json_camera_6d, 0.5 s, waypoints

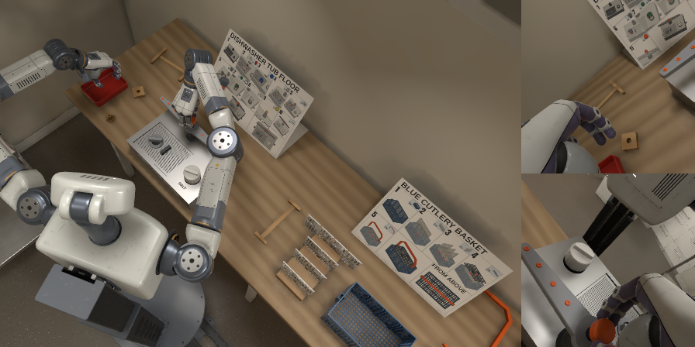R -242 -189 1488, -8 41 91, -41 82 -40, 21, tips 15 28 124, 24 64 125, 6 65 125, -10 42 56, -22 42 51. L -534 -329 1493, -8 42 91, -74 59 -33, 46, tips 15 -16 124, 24 -78 125, 6 -77 125, -10 -40 66, -21 -39 59. Base. Camera 1478, 8 -41 -91
{"right": {"position": [-0.242, -0.189, 1.488], "rotation": [0.908, 0.406, -0.108, -0.413, 0.816, -0.404], "gripper": 0.021, "thumb": [0.015, 0.028, 0.124], "index": [0.024, 0.064, 0.125], "middle": [0.006, 0.065, 0.125], "ring": [-0.010, 0.042, 0.056], "little": [-0.022, 0.042, 0.051]}, "left": {"position": [-0.534, -0.329, 1.493], "rotation": [0.671, 0.693, -0.262, -0.737, 0.588, -0.333], "gripper": 0.046, "thumb": [0.015, -0.016, 0.124], "index": [0.024, -0.078, 0.125], "middle": [0.006, -0.077, 0.125], "ring": [-0.010, -0.040, 0.066], "little": [-0.021, -0.039, 0.059]}, "base": [0.000, 0.000, 0.000]}

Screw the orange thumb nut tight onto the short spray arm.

{"right": {"position": [-0.243, -0.179, 1.505], "rotation": [0.907, 0.406, -0.111, -0.414, 0.816, -0.403], "gripper": 0.006, "thumb": [0.016, 0.046, 0.118], "index": [0.023, 0.055, 0.123], "middle": [0.006, 0.056, 0.122], "ring": [-0.010, 0.041, 0.057], "little": [-0.021, 0.041, 0.052]}, "left": {"position": [-0.535, -0.329, 1.493], "rotation": [0.671, 0.693, -0.262, -0.737, 0.588, -0.333], "gripper": 0.046, "thumb": [0.015, -0.016, 0.124], "index": [0.024, -0.077, 0.125], "middle": [0.006, -0.078, 0.125], "ring": [-0.010, -0.040, 0.066], "little": [-0.021, -0.039, 0.059]}, "base": [0.000, 0.000, 0.000]}
